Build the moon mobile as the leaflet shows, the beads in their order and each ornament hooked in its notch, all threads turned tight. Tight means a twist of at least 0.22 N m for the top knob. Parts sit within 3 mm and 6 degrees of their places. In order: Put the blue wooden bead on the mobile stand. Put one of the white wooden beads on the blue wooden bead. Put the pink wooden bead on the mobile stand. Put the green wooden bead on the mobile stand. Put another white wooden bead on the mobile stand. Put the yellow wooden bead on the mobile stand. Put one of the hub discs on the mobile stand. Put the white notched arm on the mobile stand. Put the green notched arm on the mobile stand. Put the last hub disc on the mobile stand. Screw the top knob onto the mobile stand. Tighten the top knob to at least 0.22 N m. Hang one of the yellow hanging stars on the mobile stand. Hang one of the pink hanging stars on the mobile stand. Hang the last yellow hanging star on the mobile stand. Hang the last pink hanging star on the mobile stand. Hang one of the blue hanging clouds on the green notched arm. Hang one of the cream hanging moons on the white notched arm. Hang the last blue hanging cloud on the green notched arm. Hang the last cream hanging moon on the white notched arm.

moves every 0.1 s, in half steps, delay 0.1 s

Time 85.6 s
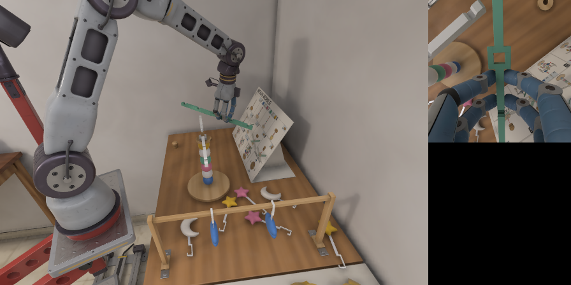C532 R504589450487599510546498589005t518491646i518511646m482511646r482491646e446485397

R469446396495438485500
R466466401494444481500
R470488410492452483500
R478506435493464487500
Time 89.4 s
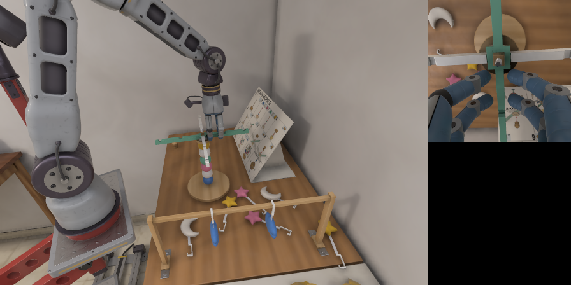C532 R496592422499600499490501599024t518480647i518520646m482520646r482482647e430475382

Ri500499500
hold
Rt500501500i500497500
hold
hold
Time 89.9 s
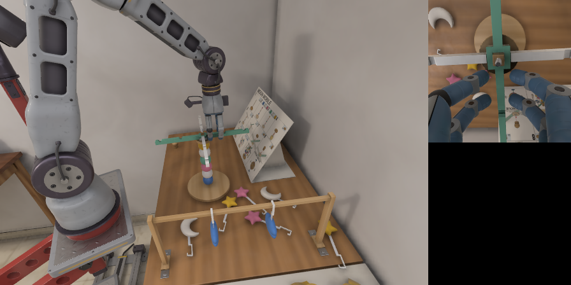C532 R496592422499600499490501599025t518480647i518520646m482520646r482480647e430475382

R500490500500498500500
R501478504500496500500
R501466522500492498500
R502462547500488498500t500498500i500502500m500502500r500498500
R503476579498486498500t500495500i500505500m500506500r500494500
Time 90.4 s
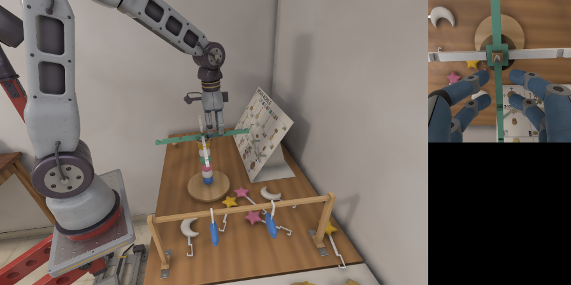C532 R496588423500600499487501599024t518480647i518520647m482520646r482480647e429474382

R503502602498486498500t500491500i500509500m500509500r500491500
R499532617496486499500t500490500i500511500m500511500r500489500
R493548618496488501500t500489500i500512500m500511500r500489500
R488564617497484503500m500508500r500492500
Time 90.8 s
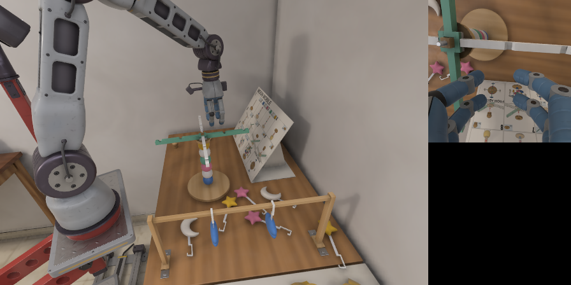C532 R496587442501600496477504597040t518472647i518528647m482528646r482472647e433478392

R485568612499478504500m500505500
R481574611499472506500
R476576607499468506500
R474578606501466506500
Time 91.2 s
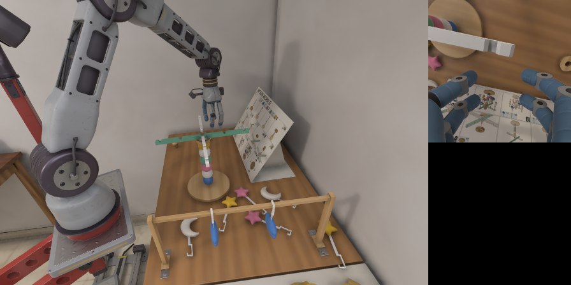C532 R492603469498600493460505591055t518465647i518536647m482535646r482465647e443492415

R472576606503464505500
R472576606505462505500
R473578604507462503500
R475580602508460498500
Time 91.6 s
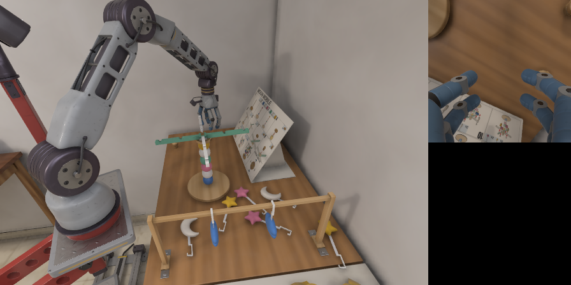C532 R487617489496600493440503580055t518464647i518536647m482536646r482465647e445502428

R474582598508458498500
R477586585508458498500
R484586569507458496500
R489570545507466496500
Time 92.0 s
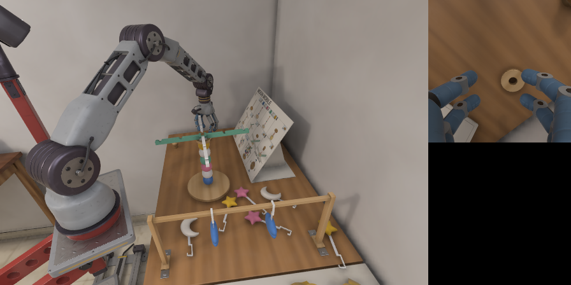C532 R482634509498600497419500559055t518464647i518536647m482536646r482465647e445518443

R493548526506476499500
R500524510504488499500
hold
hold
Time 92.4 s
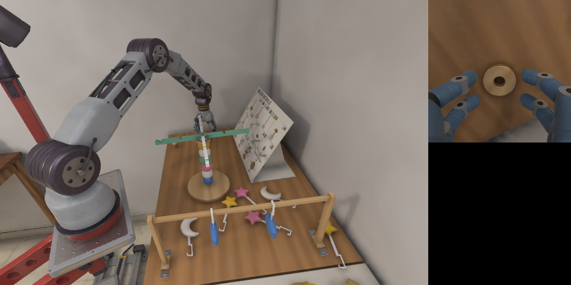C532 R481646515500600500409500543055t518464647i518536647m482536646r482465647e445527448

R500500500500500500500
hold
R500504498
R502510498
R502520498
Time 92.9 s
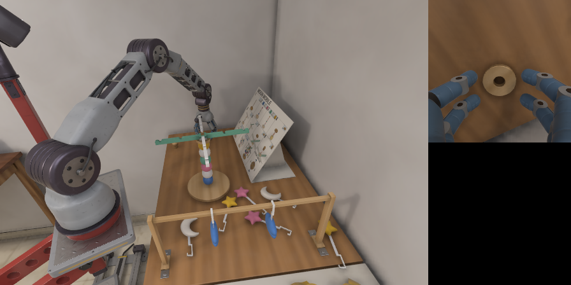C532 R480646515500600500409500542055t518464647i518536647m482536646r482465647e445527448

R500526498t500502500i500498500m500498500r500502500
R500522498t500505500i500495500m500495500r500505500
R500516500
Rt500505500i500495500m500495500r500506500
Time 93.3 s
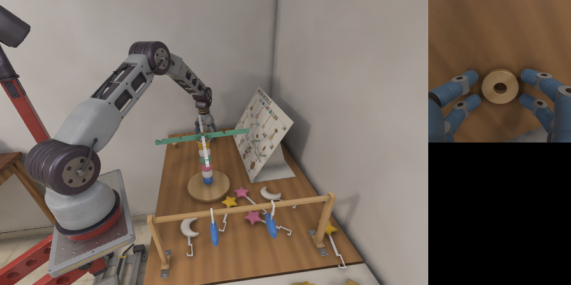C532 R481651515500600500409500542050t518467647i518533647m482533646r482467647e446530449

R500504500t500505500i500495500m500495500r500506500
Rt500505500i500495500m500495500
R498504500500500500500t500505500i500495500m500495500r500505500
Rt500505500i500495500m500495500r500506500
